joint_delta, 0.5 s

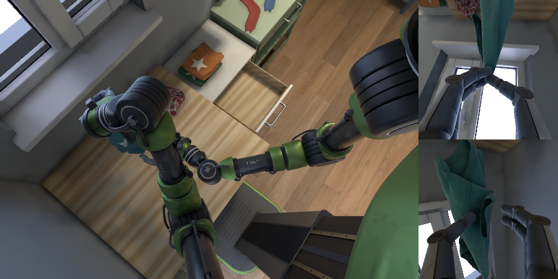R joints -48 -13 93 -88 -55 1, 493 44 1064, 83 53 -18, -54 84 0, 45, tips 0 -32 146, 12 30 147, -12 30 147. L joints -32 20 128 -56 -112 -87, 564 57 1342, 68 -15 -72, 15 99 -7, 0, tips 0 2 140, 12 -2 143, -12 -9 145. Torso joints 835. Base. Camera 210 106 1918, 15 -24 -96, -79 -61 3

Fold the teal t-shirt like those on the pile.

R542542454482591502499t500500500i500500500m500500500 L500500501500500500500t500487493i500510495m500516493 B500500500
